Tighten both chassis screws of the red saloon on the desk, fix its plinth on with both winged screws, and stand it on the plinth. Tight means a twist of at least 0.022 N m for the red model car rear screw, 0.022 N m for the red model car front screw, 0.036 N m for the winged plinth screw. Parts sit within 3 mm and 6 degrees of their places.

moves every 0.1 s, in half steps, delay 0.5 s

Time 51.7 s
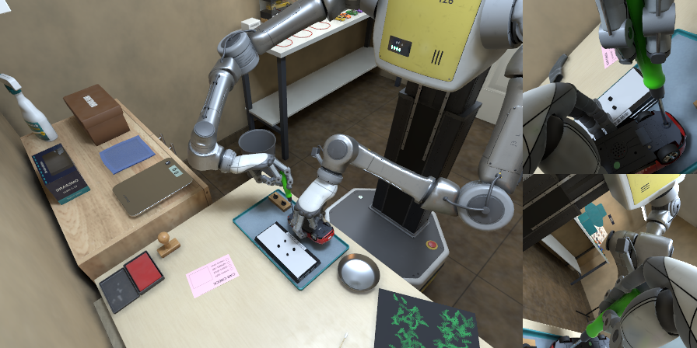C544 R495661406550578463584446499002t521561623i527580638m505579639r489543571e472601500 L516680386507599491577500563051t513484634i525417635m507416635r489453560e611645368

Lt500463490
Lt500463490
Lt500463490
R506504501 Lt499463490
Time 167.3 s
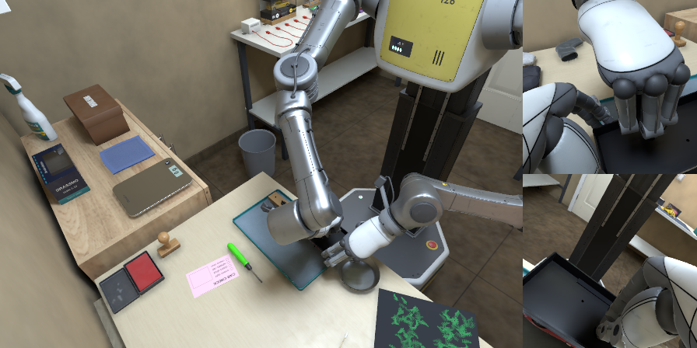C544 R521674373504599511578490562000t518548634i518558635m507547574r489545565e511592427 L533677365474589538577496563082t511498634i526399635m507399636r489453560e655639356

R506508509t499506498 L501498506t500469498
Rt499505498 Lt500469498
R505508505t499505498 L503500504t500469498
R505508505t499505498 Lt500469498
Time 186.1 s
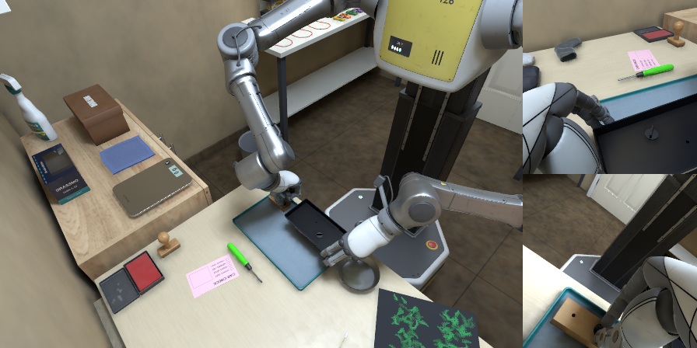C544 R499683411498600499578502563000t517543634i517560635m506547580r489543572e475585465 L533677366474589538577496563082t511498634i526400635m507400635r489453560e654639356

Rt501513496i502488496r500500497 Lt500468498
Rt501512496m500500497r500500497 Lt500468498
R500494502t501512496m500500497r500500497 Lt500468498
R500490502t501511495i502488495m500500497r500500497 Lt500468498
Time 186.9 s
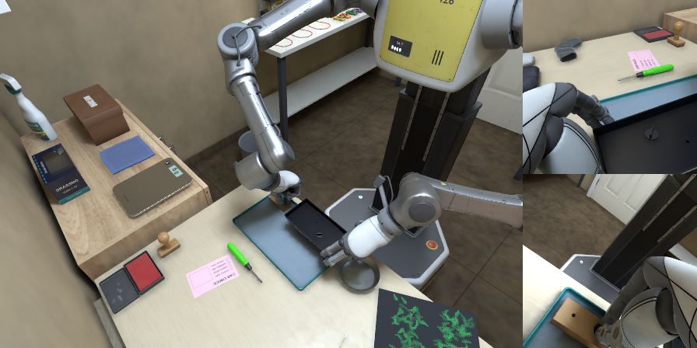C544 R499683411498600499578502563000t518545634i518559635m507547575r489543567e475585465 L533677366474589538577496563082t511498634i526400635m507400635r489453560e654639356

R500484502t501512496i501489496m500500497r500501498 Lt500468498
R502490502 Lt500468498
R500494502 Lt500468498
Rt501512496m500501498r500501499 Lt500468498
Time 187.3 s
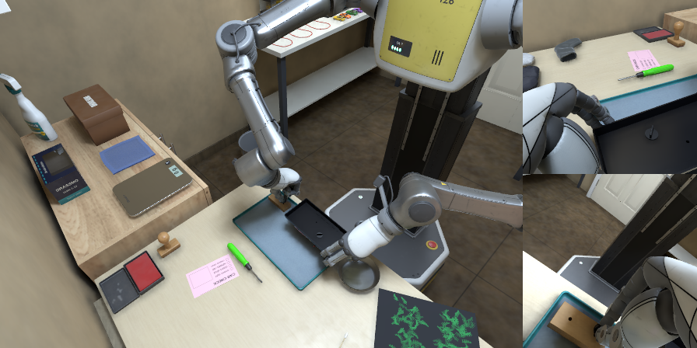C544 R499679411498600499578502563000t518544634i518558635m507548572r489545563e474583466 L533677366474589538577496563082t511498634i526400635m507400635r489453560e654639356

R500498502 Lt500468498
Lt500468498
R504488499t501512496 Lt500468498
R506472497t501512496 Lt500468498
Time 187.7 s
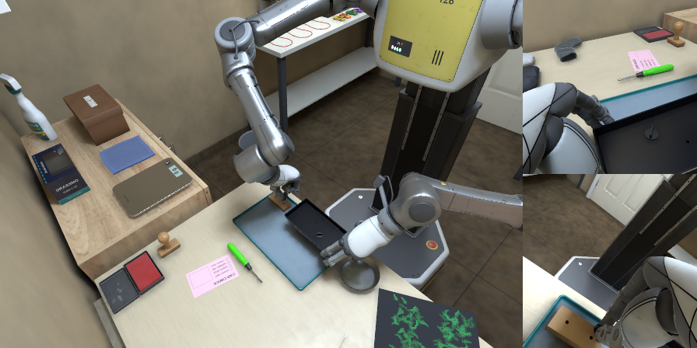C544 R499677411498600499578502563000t518545634i518558635m507548569r489545561e473582467 L533677366474589538577496563082t511498634i526400635m507400635r489453560e654639356

R510456490t501512496 Lt500468498
R516446485502500500500t501511496e501468484 Lt500468498
R527454469504500497500t501511496e513476461 Lt500468498
R543470449508500497500t501511496 Lt500468498
R553486435509500496500t501511496 Lt500468498
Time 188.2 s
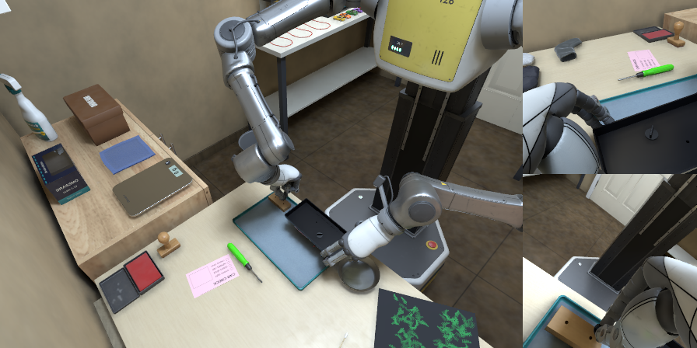C544 R499675411498600499578502563000t518545634i518558635m507549567r489546561e473581467 L533677366474589538577496563082t511498634i526400635m507400635r489453560e654639356

R556494431509500496500t501511496 Lt500468498
R555498433509500494500t501511496e559522422 Lt500468498
R551500438508500497500t501511496e561518426 Lt500468498
R543506449506500497500t501511496e557520436 Lt500468498
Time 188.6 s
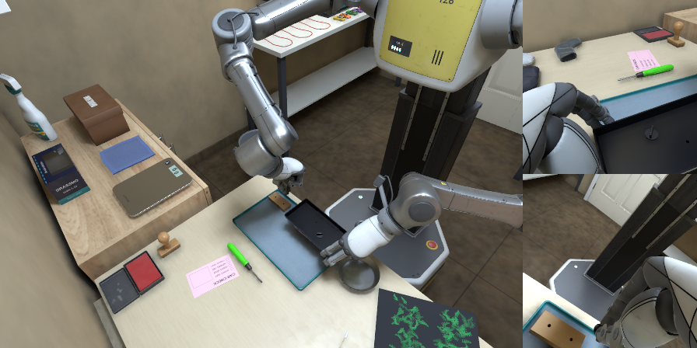C544 R502667407499600500578501563000t518545634i518558635m507549567r489546561e474576463 L533677366474589538577496563082t511498634i526400635m507400635r489453560e654639356

R534516463504500497500t501511496 Lt500468498
R519524480t500511496 Lt500468498
R507526495500500500500t500511496 Lt500468498
R500518502t500511496 Lt500468498
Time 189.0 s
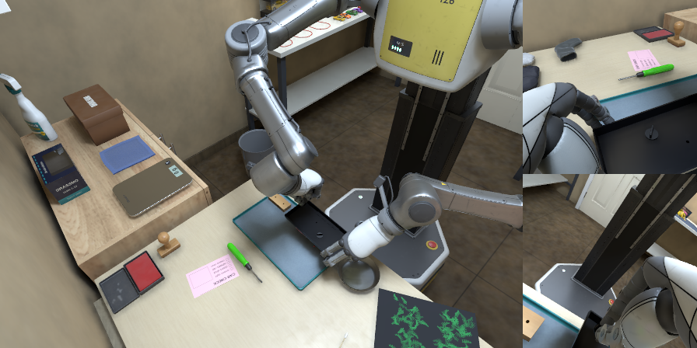C544 R513665393502600507578494562000t518545634i518558635m507549567r489546561e484579448 L533677366474589538577496563082t511498634i526400635m507400635r489453560e654639356

Rt500511496 Lt500468498
Rt500511496 Lt500468498
Rt500511496 Lt500468498
Rt500511496 Lt500468498
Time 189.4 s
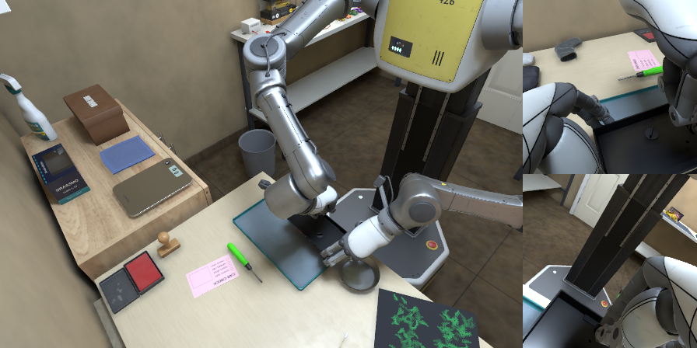C544 R520669384504599511578490562000t518545634i518558635m507549567r489546561e494585437 L533677366474589538577496563082t511498634i526400635m507400635r489453560e654639356

R501500504t500511496i502488495 Lt500468498
R501502504t500511496 Lt500468498
R501504504t500511496 Lt500468498m500515499
Rt500512496 Lt500468498
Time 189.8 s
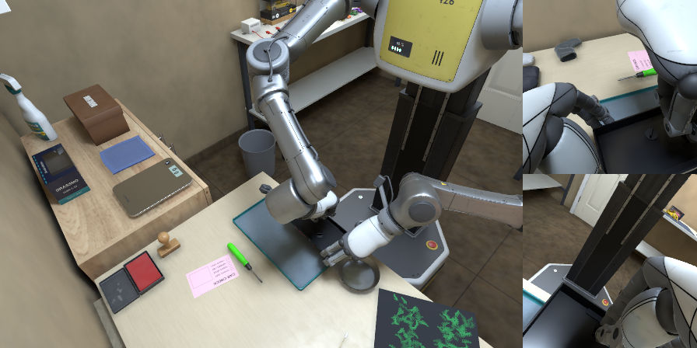C544 R520671385504599511578490562000t518545634i518558635m507549567r489546561e495586437 L533677366474589538577496563082t511498634i526400635m507400635r489453560e654639356

R500502502t500512496 Lt500468498
R500502502t500512496 Lt500468498
R501502504t500512496 Lt500468498
R501502504t500512496 Lt500468498
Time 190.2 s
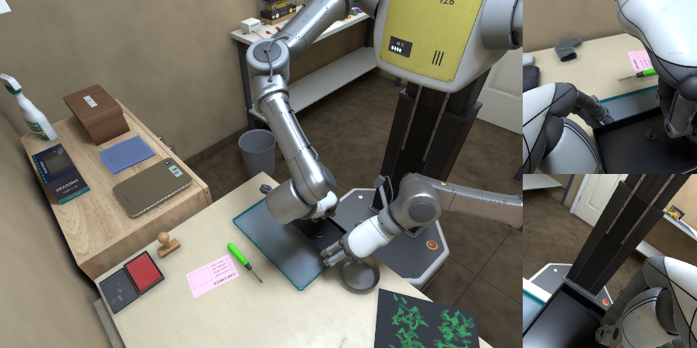C544 R520671385504599511578490562000t518545634i518558635m507549567r489546561e495586437 L533677366474589538577496563082t511498634i526400635m507400635r489453560e654639356

Rt500512496 Lt500468498
Rt500512496 Lt500468498
Rt500512496 Lt500468498
Rt500512496 Lt500468498
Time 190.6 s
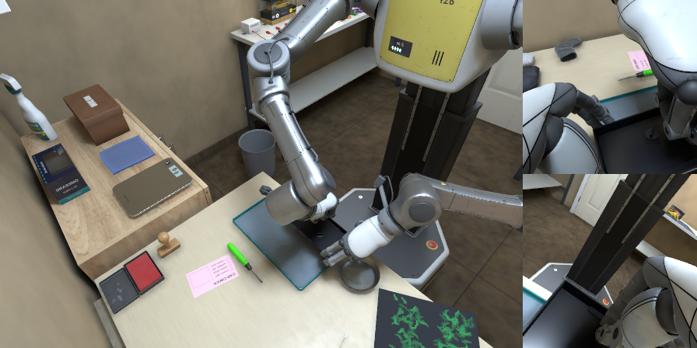C544 R520672385504599511578490562000t518545634i518558635m507549567r489546561e495587437 L533677366474589538577496563082t511498634i526400635m507400635r489453560e654639356

Rt500512496 Lt500468498
Rt500512496 Lt500468498
Rt500511496 Lt500468498
Rt500511496 Lt500468498
Rt500512496 Lt500468498m499515499
R501498504t500512496 Lt500468498
Rt500512496 Lt500468498
Rt500512495 Lt500468498
R501498504t500512495 Lt500468498
Rt500511496 Lt500468498
Rt500511496 Lt500468498
R501500504t500511496 Lt500468498
R501502504t500512496 Lt500468498
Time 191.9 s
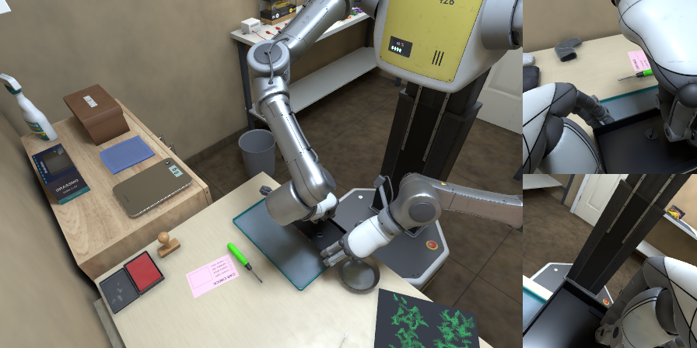C544 R520673385504599511578490562000t518545634i518559635m507549567r489546561e495587437 L533677366474589538577496563082t511498634i526400635m507400635r489453560e654639356

R500504502t500512496 Lt500468498
R500504502t500512496 Lt500468498
Rt500512496 Lt500468498
R501502504t500512496 Lt500468498
R501500504t500512496 Lt500468498
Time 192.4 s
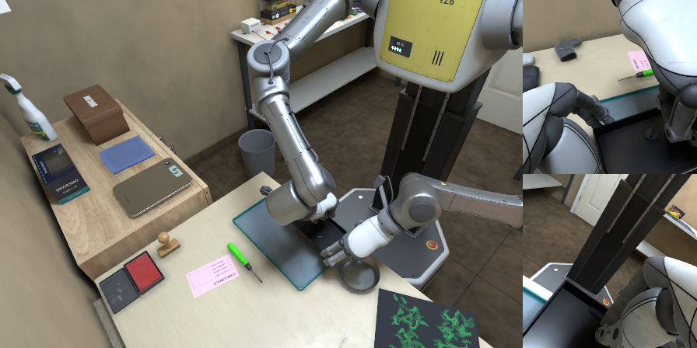C544 R520673385504599511578490562000t518545634i518558635m507549567r489546561e495587437 L533677366474589538577496563082t511498634i526400635m507400635r489453560e654639356

Rt500512496 Lt500468498
Rt500512496 Lt500468498
Rt500512496 Lt500468498
Rt500512496 Lt500468498
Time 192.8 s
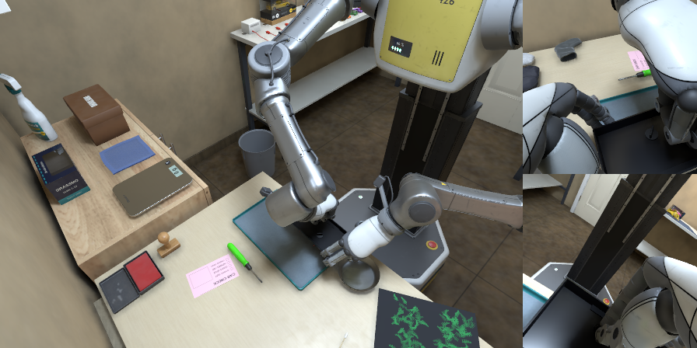C544 R520674385504599511578490562000t518545634i518558635m507549567r489546561e495588437 L533677366474589538577496563082t511498634i526400635m507400635r489453560e654639356

Rt500512496 Lt500468498
Rt499512496 Lt500468498
Rt499512496e505522505 Lt500468498
Rt499512496e505540513 Lt500468498
Rt499512495e507550517 Lt500468498
R501500504500506500500t499512495e506548519 Lt500468498
R501500504500526502500t499512496e491534528 Lt500468498
R499498504499550504500t499512496 Lt500468498
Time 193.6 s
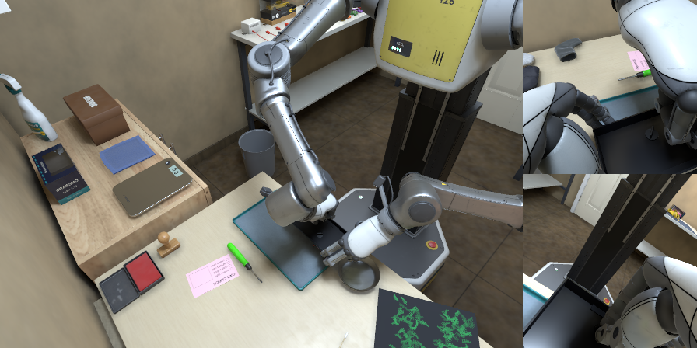C544 R520674385504599511578490562000t518545634i518558635m507549567r489546561e495588437 L533677366474589538577496563082t511498634i526400635m507400635r489453560e654639356

R497498505497580507500t499512496e447526579 Lt500468498
R495498505497602507500t499512496 Lt500468498
R495500507497612507500t499512496 Lt500468498
R497500507497614507500t499512496 Lt500468498
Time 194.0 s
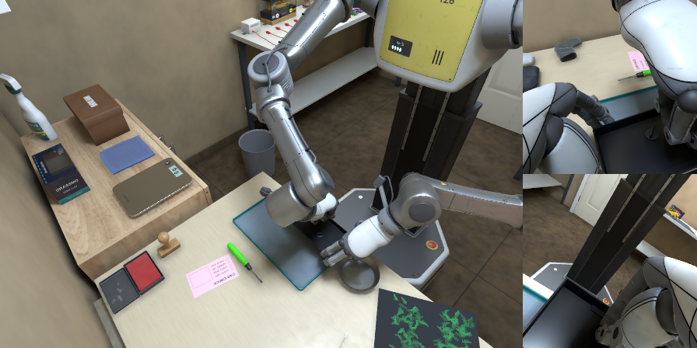C544 R520674385504599511580490559000t518545634i518558635m507549567r489546561e495598443 L533677366474589538577496563082t511498634i526400635m507400635r489453560e654639356

R499498506497614507500t499512495 Lt500468498
R499498506495610507500t499512495 Lt500468498
R501500508495608505500t499512496 Lt500468498
R505498507495608505500t499512496 Lt500468498
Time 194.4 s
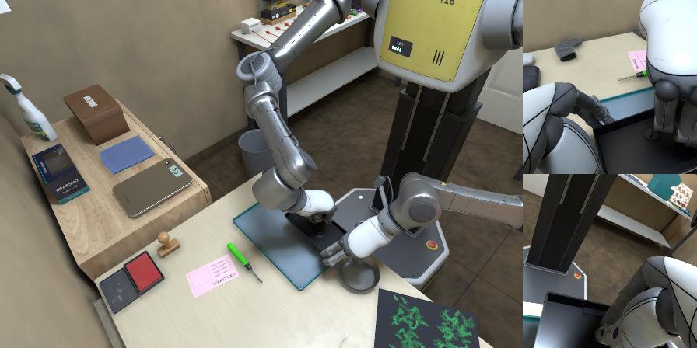C544 R520674385504600507600496505000t518545634i518558635m507549567r489546561e483603463 L533677366474589538577496563082t511498634i526400635m507400635r489453560e654639356

R507498507495610507500t499512496e564620573 Lt500468498
R505498505494612509500t499512496 Lt500468498
R503498504495604507500t499512496 Lt500468498
R502496502495588507500t499512496 Lt500468498
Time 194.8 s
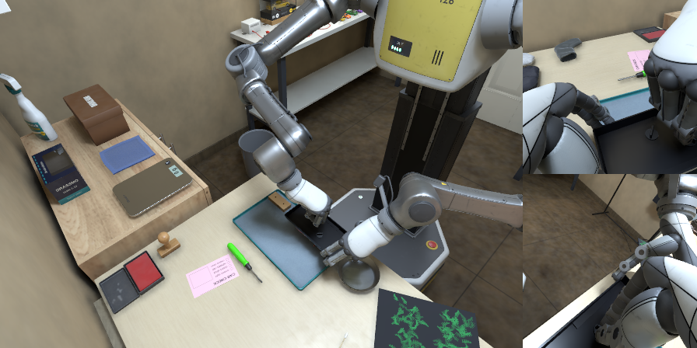C544 R519674386502600504573501432000t518545634i518559635m507549567r489546561e477608484 L533677366474589538577496563082t511498634i526400635m507400635r489453560e654639356

R502498502497554507500t499512495 Lt500468498
R502498502499522504500t499512495 Lt500468498
Rt499512495 Lt500468498
Rt499512496 Lt500468498
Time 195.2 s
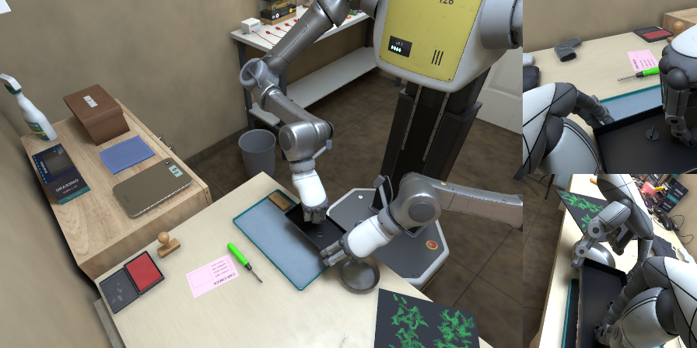C544 R520674386499600500504500400000t518545634i518559635m507549567r489546561e493632495 L533677366474589538577496563082t511498634i526400635m507400635r489453560e654639356

Rt499512496 Lt500468498
Rt499512496 Lt500468498
Rt499512496 Lt500468498
Rt499512496 Lt500468498
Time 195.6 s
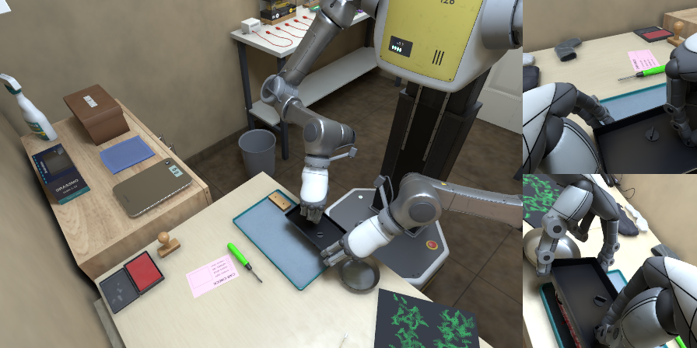C544 R520674386497600500472499404000t518545634i518558635m507549567r489546561e501639494 L533677366474589538577496563082t511498634i526400635m507400635r489453560e654639356

R500494502t499512496 Lt500468498
R500492502t499512495 Lt500468498
R500492502t499512495 Lt500468498
R500494502t499512496 Lt500468498
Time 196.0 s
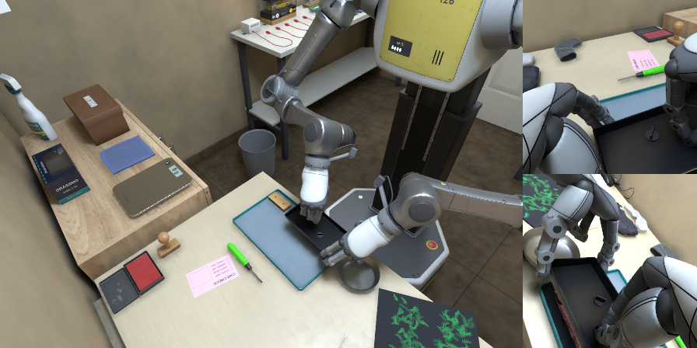C544 R520674386497600500472499404000t518545634i518558635m507549567r489546561e501639494 L533677366474589538577496563082t511498634i526400635m507400635r489453560e654639356

Rt499512496 Lt500468498
Rt499512496 Lt500468498
Rt499512496 Lt500468498
Rt499512496 Lt500468498
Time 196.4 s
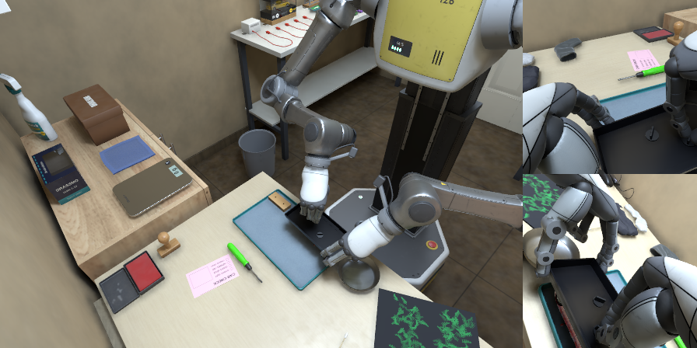C544 R520673386497600500473499404000t518545634i518558635m507549567r489546561e501638494 L533677366474589538577496563082t511498634i526400635m507400635r489453560e654639356

Rt499512495 Lt500468498
R502496502t499511496i502490496 Lt500468498
R502494500506500499500t499505498i501495498 Lt500468498
R503492495511500496500t500500501i500501500 Lt500468498
R503490495511490496500t500499500 Lt500468498
R502486498506472497500 Lt500468498
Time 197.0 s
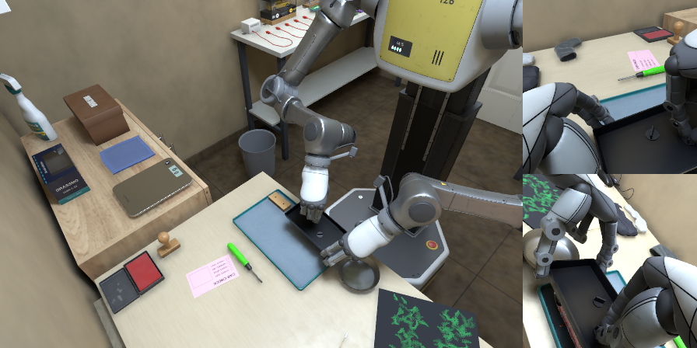C544 R520673386497600500473499404000t518545634i518558635m507549567r489546561e501638494 L533677366474589538577496563082t511498634i526400635m507400635r489453560e654639356

R500490500501442496500t499497499i499503500m500500502r500499502 Lt500468498
R500494502501412494500t499493500i499507500r500498505 Lt500468498
R498498502501396492500t498490500i498510500m500499507r500499506 Lt500468498
R498498500501394492500m500497507r500499506 Lt500468498
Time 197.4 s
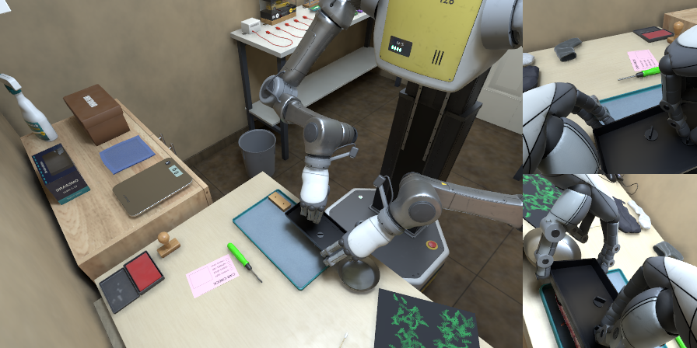C544 R520672386498600505473504404000t517544635i518559635m507549567r489546561e500637491 L533677366474589538577496563082t511498634i526400635m507400635r489453560e654639356

R500496500500394490500i499503501m500499507r500499505 Lt500468498
R500496500502392489500m500501504r500499504e471414420 Lt500468498
R500496500502392489500t500499500i500499500m500501504 Lt500468498
R504496499502392489500 Lt500468498
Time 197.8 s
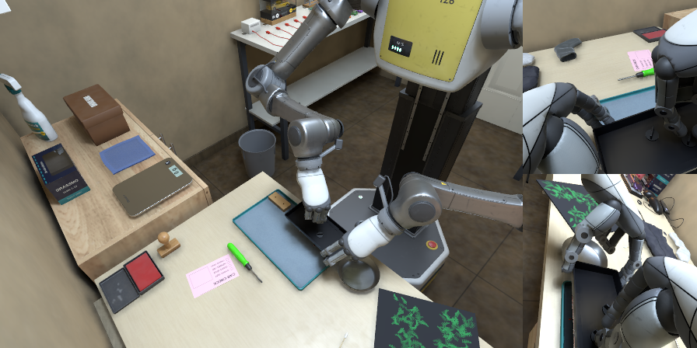C544 R520671385498600507520507402000t517539634i517563635m507549569r489545564e490627490 L533677366474589538577496563082t511498634i526400635m507400635r489453560e654639356

R504496501501392492500r500500501 Lt500468498
R504496501502392491500 Lt500468498
R505500503502392491500 Lt500468498
R505504503503392493500 Lt500468498
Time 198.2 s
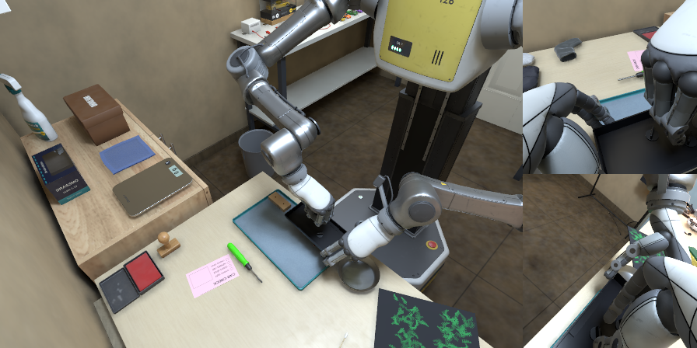C544 R520672385498600507583505444008t516533634i516569636m507547577r489544570e478607479 L533677366474589538577496563082t511498634i526400635m507400635r489453560e654639356

R503506504503404495500 Lt501468498
R501508504504420497500 Lt501468498
R501506504502448498500 Lt501468498
Lt501468498
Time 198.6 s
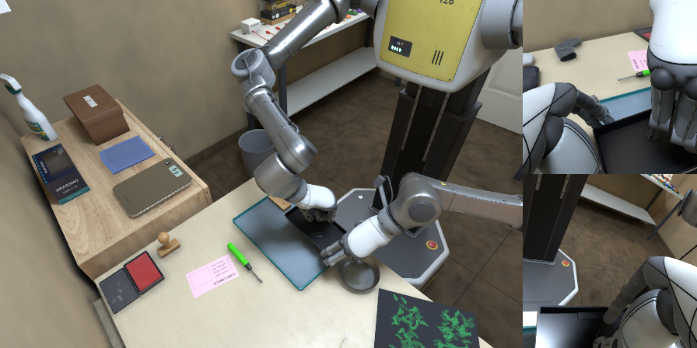C544 R520671385500600506599499517009t516533634i516568635m507547580r489544571e484601460 L533677366474589538577496563082t511498634i526400635m507400635r489453560e654639356

Lt501468498
Lt501468498
Lt501468498
Lt501468498
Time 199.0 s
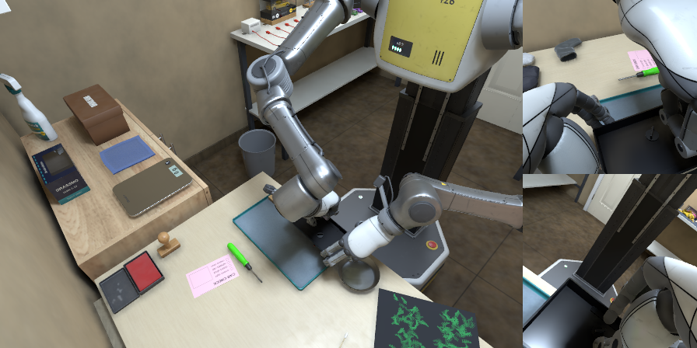C544 R521673385500600507568495574009t516533634i516568635m507547580r489544571e496599442 L533677366474589538577496563082t511498634i526400635m507400635r489453560e654639356

R501502504500512502500t501504500i501497500e496496501 Lt501468498
R499504504501532504500t501505500i501496500 Lt501468498
R497504505499566506500 Lt501468498
R499502504497596507500t501504500i500496500 Lt501468498
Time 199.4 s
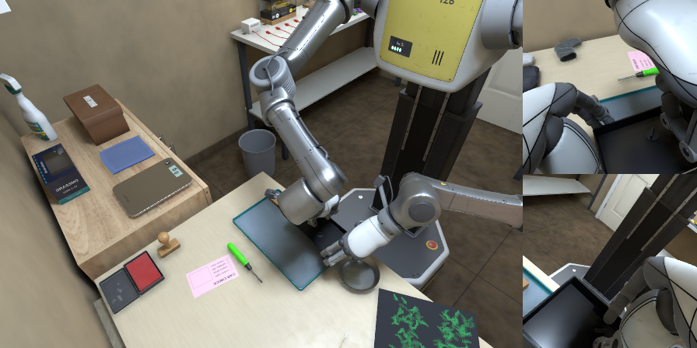C544 R521673385500600507566495575009t516533634i516568635m507547580r489544571e497599441 L533677366474589538577496563082t511498634i526400635m507400635r489453560e654639356

R496498503497616507500t501504500i500496500e437520599 Lt501468498
R496498503497622507500t500501500i500498500 Lt501468498
R498498502495622507500t500503499i500497499r500500499 Lt501468498
R501498504495622507500t500506497i501493497m500500497r500500497 Lt501468498
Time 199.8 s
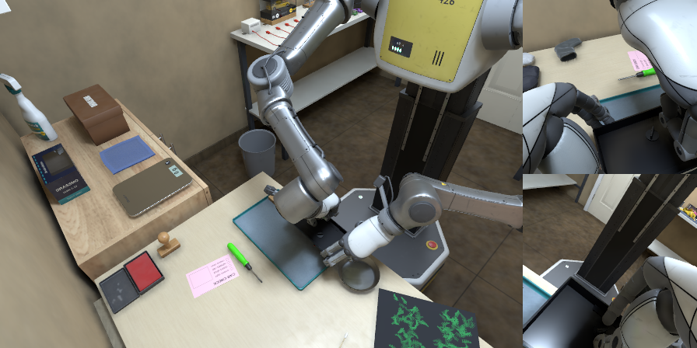C544 R521674385498600508582497557003t516537634i517565635m507547580r489544571e493599445 L533677366474589538577496563082t511498634i526400635m507400635r489453560e654639356

R501498504495620507500t501510496i502490496 Lt501468498
R501498506495618507500t500508497m500500496r500500497e503558595 Lt501468498
R503496504493618507500t500506498m500500497r500500497 Lt501468498
R505496503494620509500t500505499m500500497r500500497 Lt501468498
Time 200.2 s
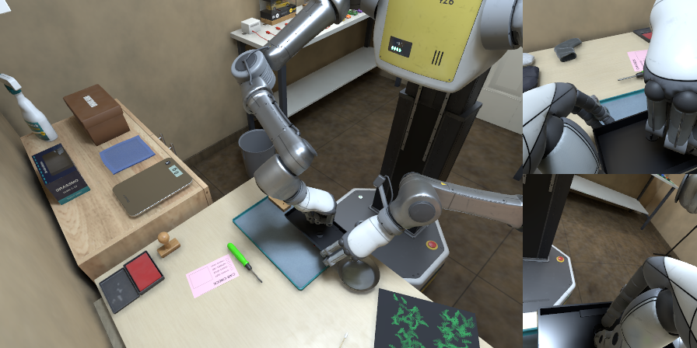C544 R520674385498600508597504477000t517539634i517563636m507547580r489544571e481603467 L533677366474589538577496563082t511498634i526400635m507400635r489453560e654639356

R503496504496616509500t500506498m500500497r500501497 Lt501468498
R502496502496608509500t500506498m500500497r500501497 Lt501468498
R502498502495578507500t500506498m500500497r500501497 Lt501468498
R502498502497538507500t500505498m500500497r500501497 Lt501468498
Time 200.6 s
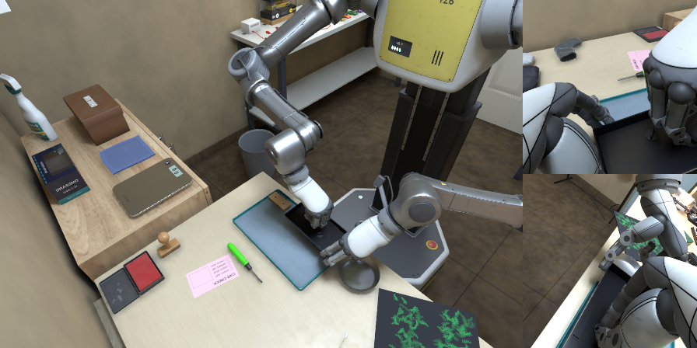C544 R520674386499600508556508418000t518543632i518559634m507547576r489544568e479609482 L533677366474589538577496563082t511498634i526400635m507400635r489453560e654639356

Rt500505498m500500497r500501497 Lt501468498
Rt500505498m500500497r500501498 Lt501468498
Rt500506498m500501498r500501499 Lt501468498
Rt500505498 Lt501468498
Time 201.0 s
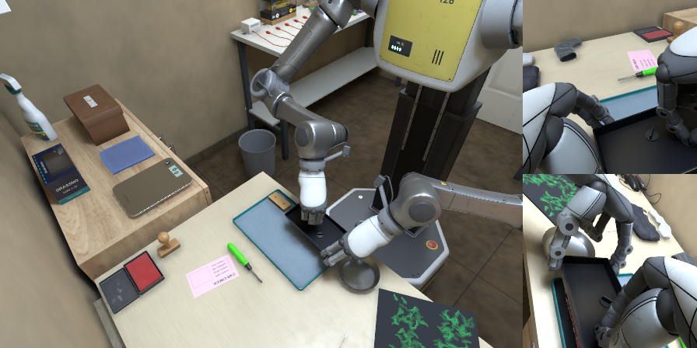C544 R520674386499600506476506403000t518544633i518559634m507548572r489545563e497634490 L533677366474589538578496563082t511498634i526400635m507400635r489453560e654639356

R502494502t500503499i500497499 Lt501468498
R500488500t500499500i500501500m500499501r500499500 Lt501468498
R500484500500488498500 Lt501468498
R500484500500472498500t500499500i500501500 Lt501468498
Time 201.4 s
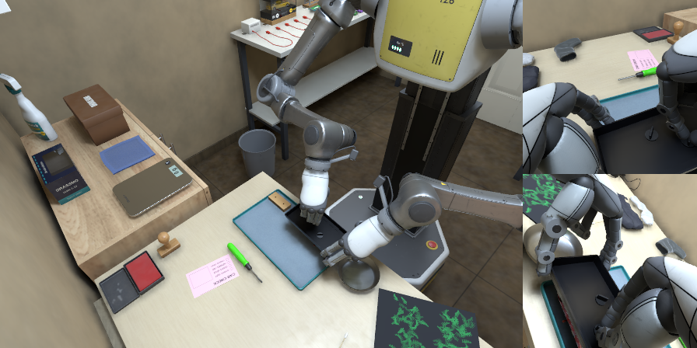C544 R520674386498600506472505404000t518543632i518559634m507548569r489546561e498635490 L533677366474589538578496563082t511498634i526400635m507400635r489453560e654639356

R500490502501446496500t499495501i499504501m500500502r500499503 Lt501468498
R502496502503416493500t499492501i499507501m500499505r500499506 Lt501468498
R500498502502398491500t499492501i499507501r500499506 Lt501468498
R500498500501392492500i499505501m500498505r500499506 Lt501468498
